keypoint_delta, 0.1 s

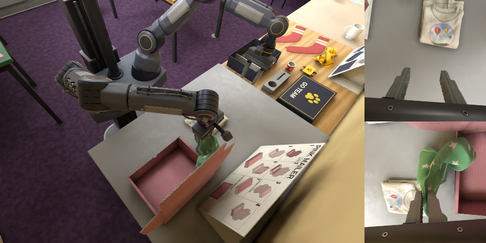R 114 637 370, 18 97 17, -70 25 -67, 8. L 304 602 628, -25 94 -23, -69 0 73, 48. Base. Camera 832, 1 83 55, 100 -2 0

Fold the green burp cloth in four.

R500479504491504492497501498 L500500500 B500500500
